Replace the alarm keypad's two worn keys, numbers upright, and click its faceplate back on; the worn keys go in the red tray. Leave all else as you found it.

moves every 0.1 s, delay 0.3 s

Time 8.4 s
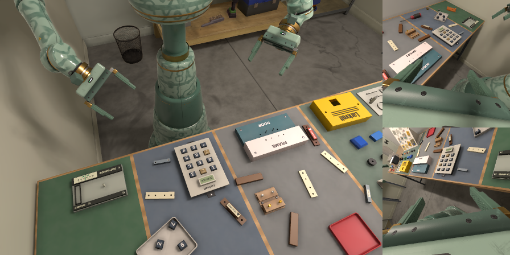C556 R442643370574562475443539428110e369579441 L561636405450559437423504564110e576580508

hold
B501501496
B505503486
B510507471
B515510458
B519512446
R501500499 B522514437
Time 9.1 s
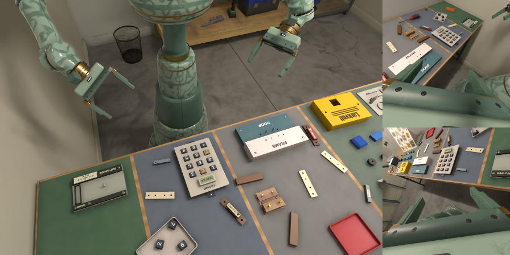C556 R440643371573562473441539430110e369579442 L560636402448559438425504566110e577580506

B524515431
B525516427
B525516426
B524515430
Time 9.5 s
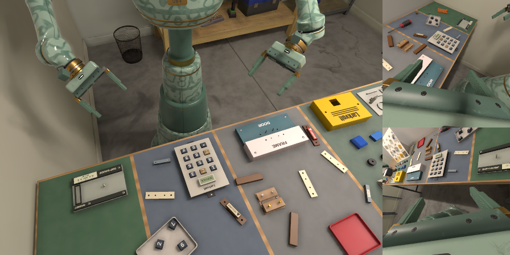C556 R432643370568562461430539441110e373579452 L555636381438559448438504578110e588580483

B523514435
B520513444
B516510455
B511507467
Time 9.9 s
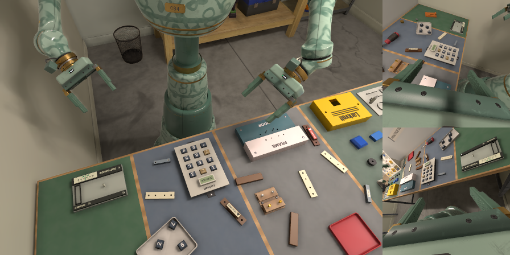C556 R421643373558563447419539457110e381579466 L544636357428559462456503590110e598580449

B506504481
hold
hold
hold
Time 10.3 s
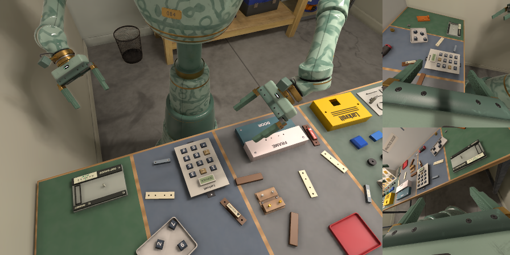C556 R415643375551563441414539468110e387579474 L535636344424559472467503594110e600580426

hold
hold
R506496493497500498500 L500500500484512494500
R513491485494500496500 L500500500468525489500
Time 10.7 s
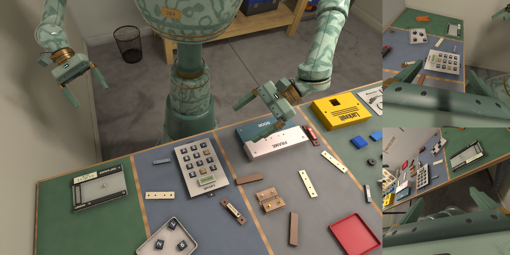C556 R414643376551562440414539468110e388579474 L534636344424559472468504595110e600580425

R522485474490501494500 L500499500463529487500
R529479465486502493500 L500500500463529486500e492506505
R528475461484503492500 L501500500462530486500
R523475464484504492500 L500500500464528488500
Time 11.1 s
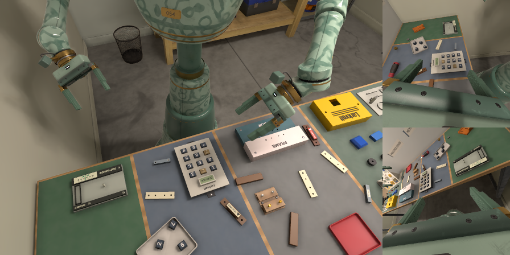C556 R418641371553557437415541466110e390581473 L534636344424558472492535593110e599580425

R513483478490503495500e507505489 L500500500478518492500
R504494493e483491493 L500500500493506497500
Re474485494
Re475485493
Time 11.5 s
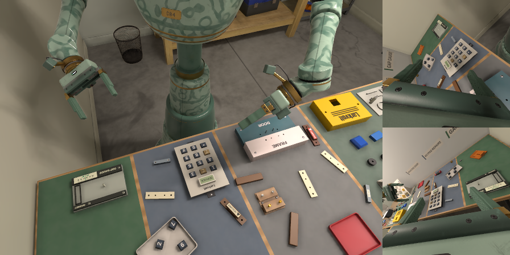C556 R430631356555535424419542460110e400589467 L534636344424558472535574558110e596582427

Re477485492
R500500501e480487492
Re484488492
R501498497498501500460e490492492 L500499501496503499500
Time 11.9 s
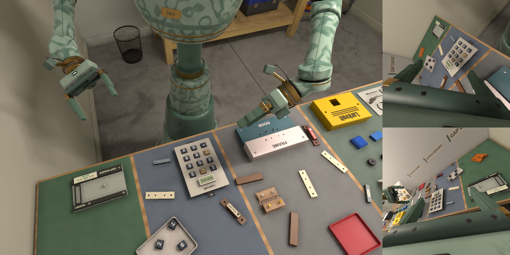C556 R430630355555534424418542460110e392584464 L534636344424559472537575555110e596582427

R506488482493505497500 L500499501482514494500
R511479466489509495500 L500500500469524489500e493505504
R513478457490513495500 L501500499463529487500
R514482455494515496500 L501500500462529486500
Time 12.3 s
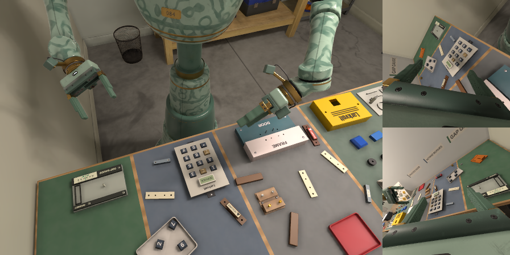C556 R430630354554532422418541460083e385579460 L534636344424559472541577549110e596582427

R520489456499515497500 L500500500462529486500
R528496458504512498500 L499500500462530486500e492504502
R538502463509508499500 L500500500462530486500
R543507471513505501500e497484442 L500500500463529487500
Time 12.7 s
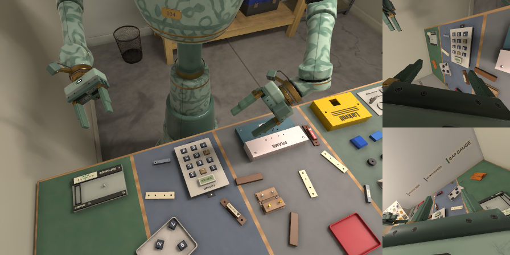C556 R436621336540519410414543471070e396588454 L534636344424559471564575483110e593584429

R546509479515501504500 L500500500463529487500
R548511486517498506500 L500499500462530486500e493504502
R546510493517495508500 L500499500462529486500
R545508499517493509500 L500500500462530486500
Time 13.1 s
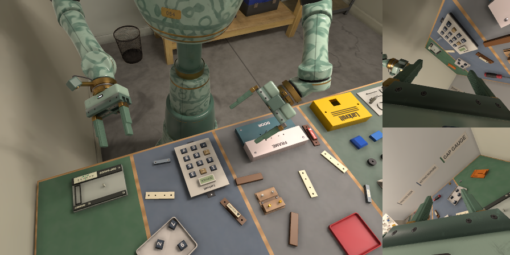C556 R454623321530532410412546487070e399586432 L534636344424558472554533423110e590585430

R542506503515492509500 L500500500463530486500
R541504506514492510500 L500500500462530486500e493503502
R538502509513491511500 L501500501462530487500
R536499510512490512500 L501499500466527487500
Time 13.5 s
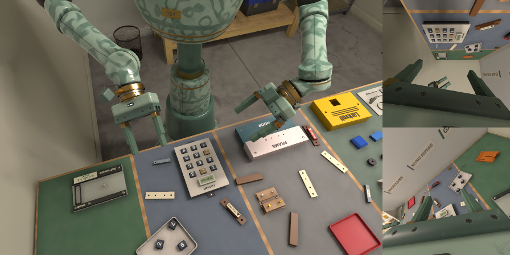C556 R474627319531555423408538490070e404577410 L534636344424559472515474405110e588587430

R534495510510490513500 L503497498479516490500
R534491509507490514500 L506495495491507491500
R535486506504490515500 L511492492496503488500e508497493
R534482503501491514500 L515490489496503484500e511496490
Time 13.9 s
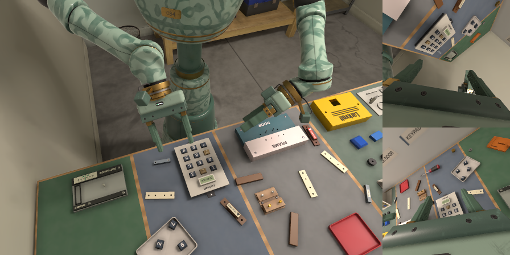C556 R490627322530573438404523482070e414568396 L534636344425560472471432433110e586588431

R527482500498493510500 L517488487496504482500e514495487
R518487499497496506500 L516487487496504482460
R509493499 L515487487495504482460
L516487487495504482460
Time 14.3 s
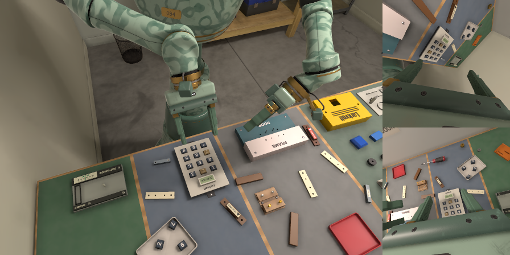C556 R505621325522580445405504469070e428560387 L540632340436572472453435441110e589586428

L517487487495504482460
L517487487495504482466e509494482
L517487487495504482500e508495482
L517486487495504482500e508494481
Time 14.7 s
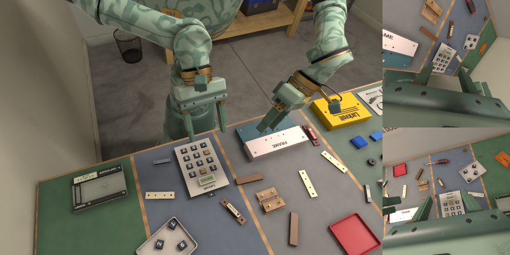C556 R508619324520580443406500467070e434558385 L547627335456585470433447448046e596584421

L518486487496504482500e508493481
L517486486496504482500e507493481
L517486486495504482500e506493481
L517485487495504482500e505493483
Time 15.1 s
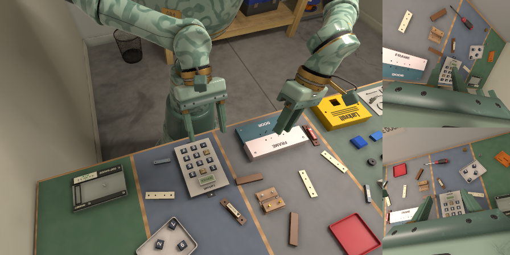C556 R508619324520580443406500467070e433558386 L555621329479591465418464456027e600581413

L517485487495504482500e504494483
L516486488496504484500e503494485
L512489490497503487500
L508492494498502491500
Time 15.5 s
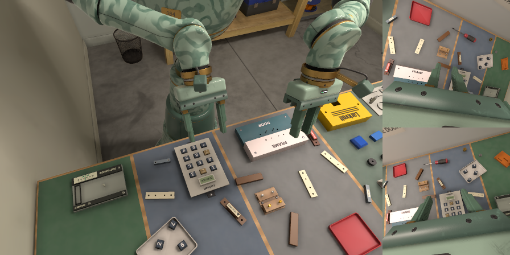C556 R508619324520580443406500467070e433558386 L563615323502592460408485463027e603578405

L504497498
hold
hold
L500499500
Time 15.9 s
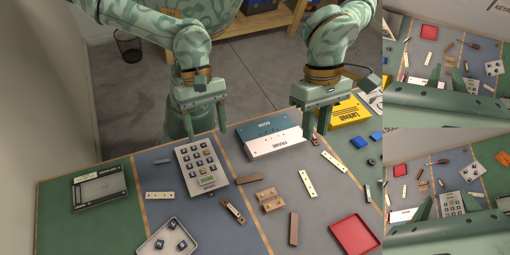C556 R508619324520580443406500467070e433558386 L568611319516588456406500467027e604576400

hold
L500500500
R500503500e500506501 L499504501e507496496
R500508500e500511501 L499509501e513493492
R500514500e499516500 L500514500e515495490
R499519500e499519500 L500519500e515498489
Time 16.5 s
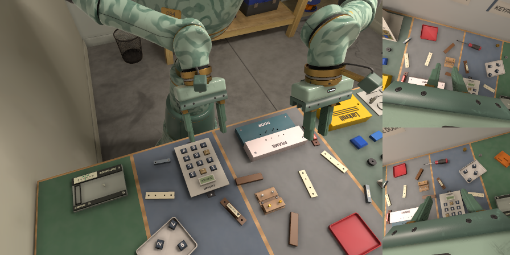C556 R508619324520580443406500467070e433558386 L568611319515588456406500466027e604576400

R499524500e500523500 L499523501e513501490
R500525500e501523501 L499525501e510503491
R500523501e501522500 L500523500500501500500e508506492
R500520501e499521499 L500520500e506508493
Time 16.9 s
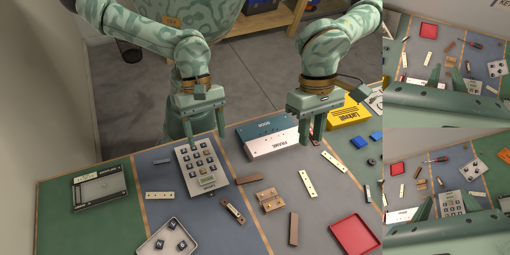C556 R508626324520580443406500467070e433564386 L568618319516588456406500466027e610574396

R500519500e499521499 L499519500e505509493
R500520500e500522499 L500520500e505509493
R500521501e500522499 L500522501e505510493
R500521501e499522499 L500521501e504510493
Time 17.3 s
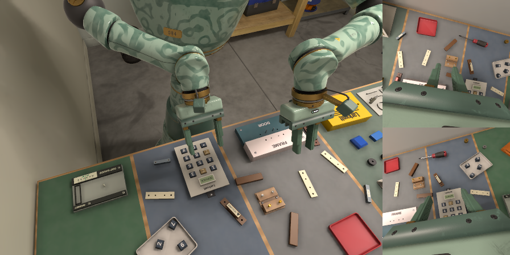C556 R508636324520580443406500467070e433574386 L568628319516588456406500467027e613576393

R500521500e499522499 L500521501e503510493
R500521500e499522499 L499520500e503511493
R500520500e499522499 L499520500e503511493
R499520500e499522498 L500520500e503510493
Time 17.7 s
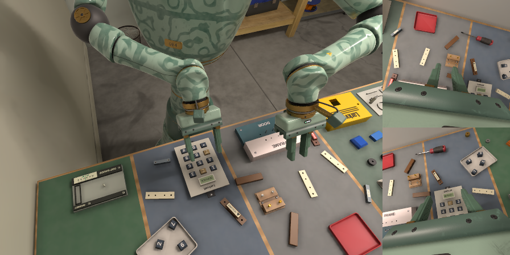C556 R508646324520580443406500467070e433584386 L568638319516588456406500467027e615581390

R499521500e499522498 L500521501e503510493
R500520501e499522498 L500520501e502510493
R500521501e499522498 L500521501e502510493
R500520500e499522498 L500520500e502509492
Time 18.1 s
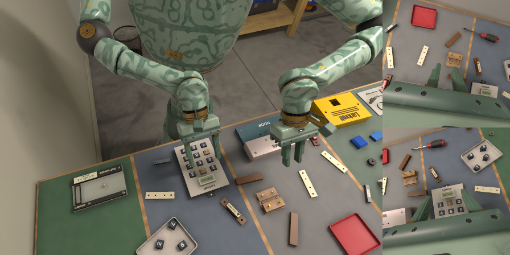C556 R508655324520580443406500467070e433594385 L568647319516588456406500467027e617586387

R500519500e499522498 L499519500e502507491
R500514500e498520497 L499514500e502504491
R500510501e497516497 L500510501e502500492
R500504501e499508498 Le502496494
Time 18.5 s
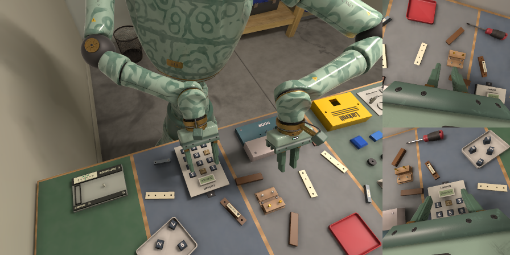C556 R508664324520580443406500467070e432603384 L568656319516588455406500467027e618590384

hold
hold
hold
hold
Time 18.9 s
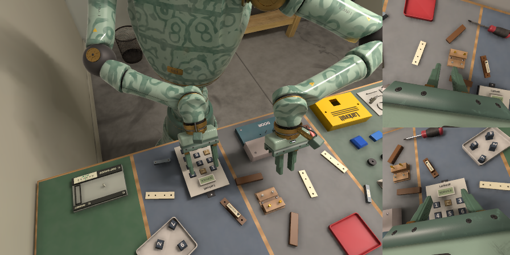C556 R508667324520580443406500467070e431610383 L568659319516588455406500467027e618590380

R501504497
R503508494
R506514490
R506518488
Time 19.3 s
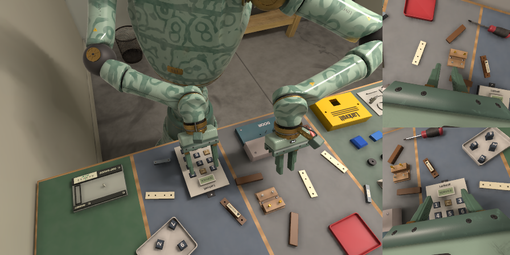C556 R508668324520580443406500467070e431610383 L568660319516588455406500467027e618590380

R505518491
R503515495
R501511498
R500506500
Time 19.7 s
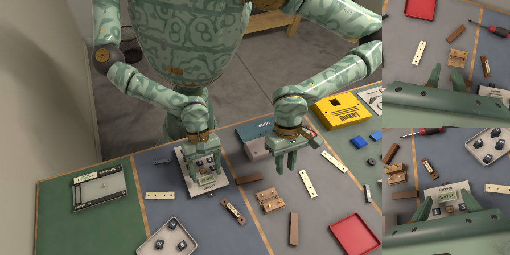C556 R511674320520580443406500467070e437611384 L568660319516588456406500467027e618590380

R500503500
hold
hold
R500499501500500500460
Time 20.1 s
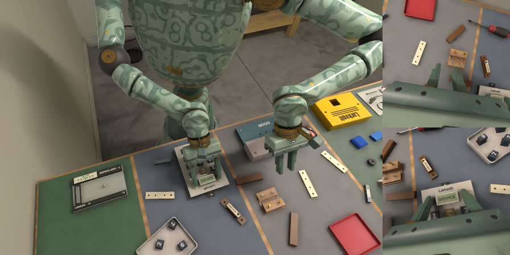C556 R511678319520580443406500467070e440612385 L568660319516588455406500467027e618590380

R499499501500500500460
R499500500500500500460
R500500500500500500490
R500500500500500500490
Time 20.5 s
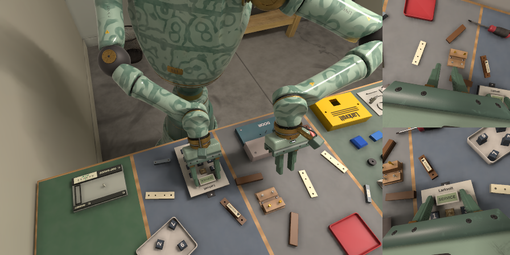C556 R511678319520580443406500467053e441612385 L568660319516588456406500467027e618590380

R500500500500500500490
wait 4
R500498500
R500495500
R500490500
R500484500
R498474500
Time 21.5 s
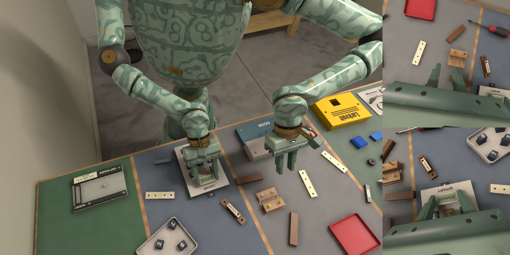C556 R511678319520580443406500467052e441612385 L568660319516588456406500467027e618590380

R493474500 L498500502
R481473496501503500500 L492500504
R468473494501505500500 L483500509
R456477492501506500500 L469499518
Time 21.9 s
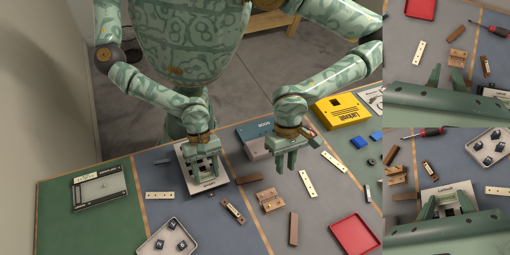C556 R510671319520580443406500467052e438610383 L568660319516588455406500467027e618590380

R449482491501508500500 L458499525501500500500
R445489491501508500500 L453499527
R444494490501508500500 L452499527
R443498489501508500500 L452499527500499500500
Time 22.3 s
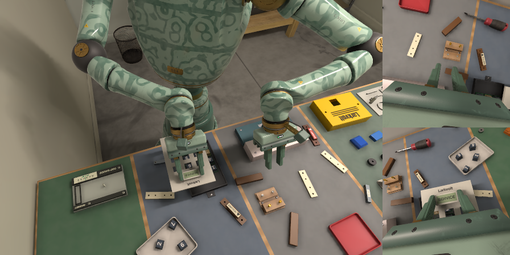C556 R496661316516580443403500474052e426606381 L558660325516588456406500467027e615599381

R443498489500509500500 L452501528e450551505
R445499490500509500500 L453505527e448546512
R445500491500508501500 L454509526e447540517
R445499490500508501500 L457515525e453531517
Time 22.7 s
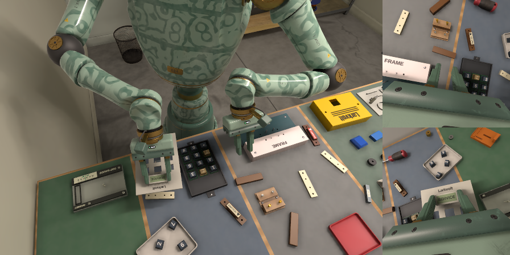C556 R471659310509581442401501486052e410603384 L537660336516589457406500467027e600621380

R444499490499508500500 L460519524e461522513
R445499490499508500500 L469517519
R447499490499508500500 L480513512
R461499493500506500500 L491507506
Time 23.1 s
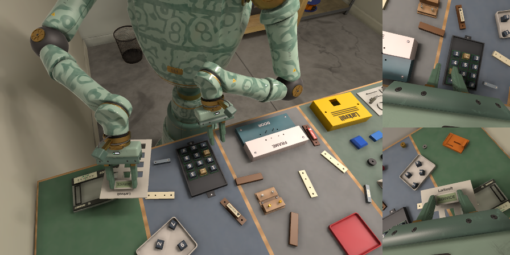C556 R447659306501581441400500498052e398600388 L517665347516589456406501467027e577639386

R474499496500504500500
R487499498
hold
hold
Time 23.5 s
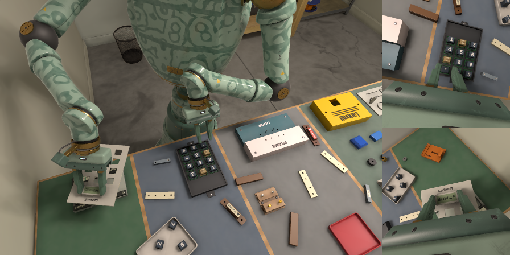C556 R427659302496580441400501508052e390598393 L509670351516588456406501467027e569642388

hold
hold
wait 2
R501500501
hold
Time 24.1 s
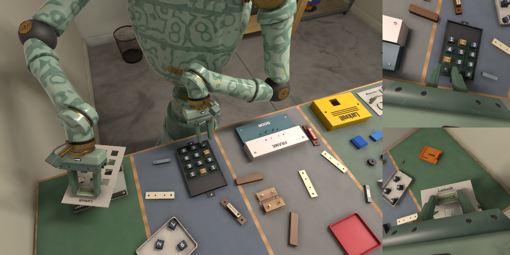C556 R425658301495580441400501509052e389598393 L509670351516589456406501467027e569642388

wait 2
L501503497
L502507492
L503512487
L504516484
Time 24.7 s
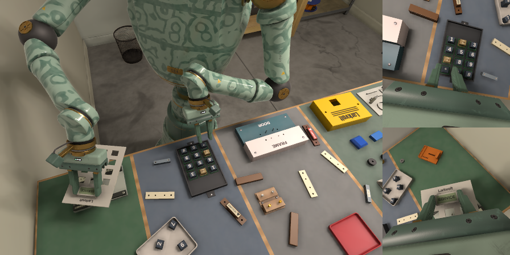C556 R425659301495580441400501509052e389598393 L509670351516589456406501467027e569642388

L503516487
L502514492
L501510497
L500506500
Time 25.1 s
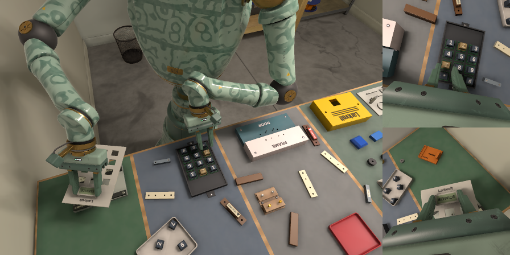C556 R425659301495580441400501509052e389598393 L511675346516588456406501467027e573638380

hold
hold
hold
L500500501500500501485
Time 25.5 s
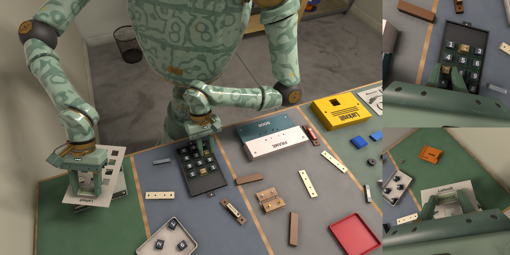C556 R425659301495580441400501509052e389598393 L511680344516588456406501467027e574637377

hold
L500500501500500500500
hold
hold
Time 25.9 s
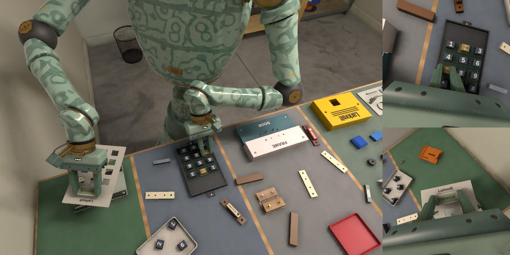C556 R425659301495580441400501509052e389598393 L511680344515589456406500467019e574636377

L500500501500500500504
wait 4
L500497501
L501494500
L503486499
L508479495
L518477489500499500500
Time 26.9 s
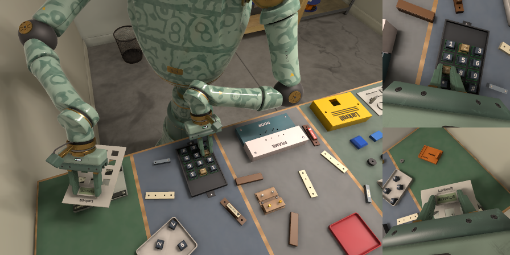C556 R425659301495580441400501509052e389598393 L511679344516589456406500467019e574636377

L529476481500498499500
L538480476500497499500
L542484473500497500500
L544490472500497500500
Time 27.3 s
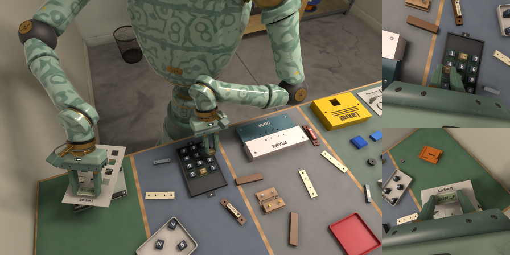C556 R425659301495580441400501509052e389598393 L517671340516589456406500466019e578635377

L545495471499497500500
L546498471499497499500
L546499471500497499500
L545499471500497500500
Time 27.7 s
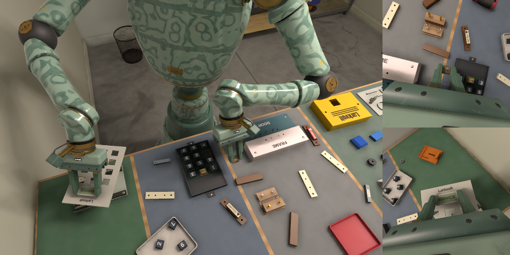C556 R425659301495580441400501509052e389598393 L535665329518589457408500461019e593624374

L546499470500497500500
L545500471500497500500
L546500471500496500500
L546500471
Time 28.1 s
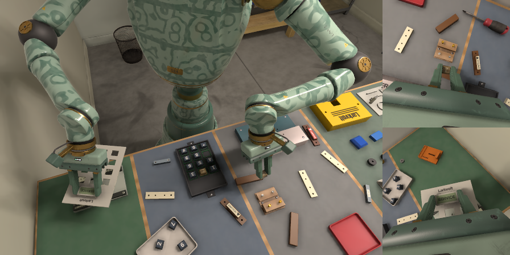C556 R425659301495580441400501509052e389598393 L555664316520589458410500457019e607608374

L545500472499497500500
L545499472499496500500
L546499471500497499500
L546501471500497499500
